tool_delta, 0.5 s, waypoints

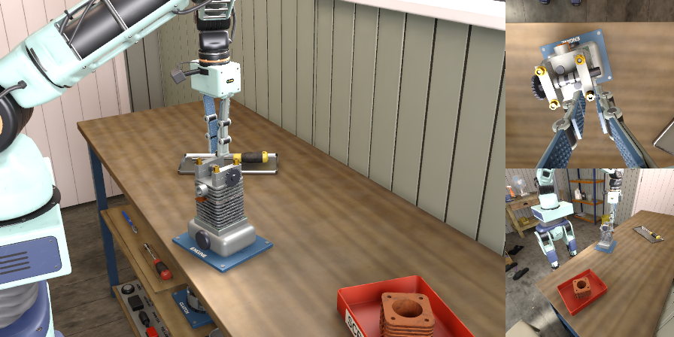R -86 452 1135, -1 100 0, -67 -1 74, 17. Base. Camera 680, -1 41 91, 100 3 0

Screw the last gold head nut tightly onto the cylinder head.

R501500501500499431500
